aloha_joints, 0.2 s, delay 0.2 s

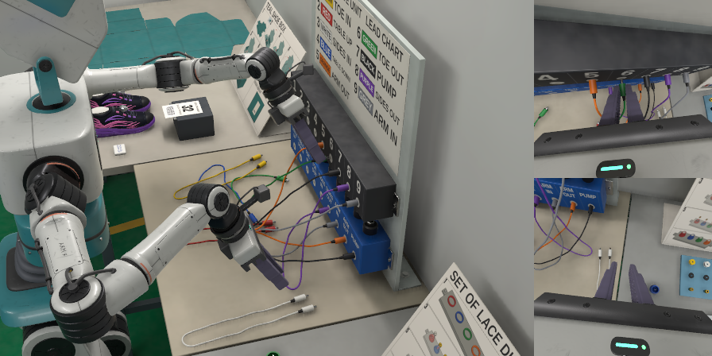R joints 128 88 -120 128 -104 73 -138, 450 -379 1022, 50 -1 -87, -2 -100 0, 26. L joints 86 2 -62 61 63 -81 57, 644 -68 1076, 41 -32 -85, -2 -94 35, 12. Torso joints 381. Base. Camera 144 -1413 2047, 22 78 -58, 96 -28 -2
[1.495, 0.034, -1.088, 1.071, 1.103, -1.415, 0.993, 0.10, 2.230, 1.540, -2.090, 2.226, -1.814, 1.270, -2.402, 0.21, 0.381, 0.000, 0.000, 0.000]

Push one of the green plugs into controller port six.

[1.505, -0.002, -1.089, 0.970, 1.084, -1.367, 0.942, 0.00, 2.226, 1.535, -2.093, 2.218, -1.813, 1.264, -2.404, 0.21, 0.381, 0.000, 0.000, 0.000]
